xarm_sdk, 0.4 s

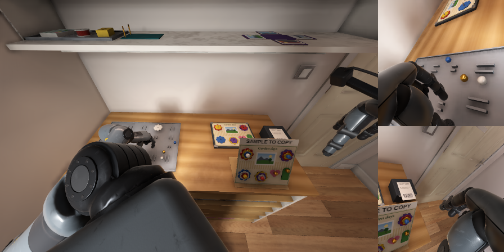R 505 12 389, 0 0 -100, 100 0 0, 96, tips 17 -13 122, 29 106 123, 6 107 125, -18 107 121. L 158 530 57, 1 3 -100, -99 -15 -2, 18, tips 17 -23 123, 26 -70 125, 6 -44 75, -13 -40 66. Base. Head 54 44. Camera 99 66 625, 42 58 -70, 81 -59 0
right.set_servo_cartesian([505.2, 12.5, 389.4, -180.0, 0.0, 90.0])
right.set_gripper_position(850)
right.move_thumb(16.8, -12.7, 121.9)
right.move_index(29.1, 106.0, 123.5)
right.move_middle(5.6, 107.0, 124.6)
right.move_ring(-18.0, 106.8, 121.1)
left.set_servo_cartesian([157.5, 530.3, 56.6, -179.0, 1.4, -81.1])
left.set_gripper_position(157)
left.move_thumb(16.6, -22.5, 123.4)
left.move_index(25.6, -69.8, 125.2)
left.move_middle(5.6, -43.8, 74.6)
left.move_ring(-13.1, -40.4, 66.4)
base.move(0.0, 0.0, 0.0)
head.move(53.9, 44.4)

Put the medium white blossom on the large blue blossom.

right.set_servo_cartesian([505.3, 13.0, 389.6, -180.0, 0.0, 90.0])
left.set_servo_cartesian([66.5, 573.6, 57.5, -179.7, 1.0, -75.2])
left.move_thumb(16.8, -21.9, 123.4)
left.move_index(25.2, -70.6, 125.2)
left.move_middle(5.6, -43.6, 74.3)
left.move_ring(-13.3, -40.4, 66.5)
base.move(0.0, 0.1, 0.0)
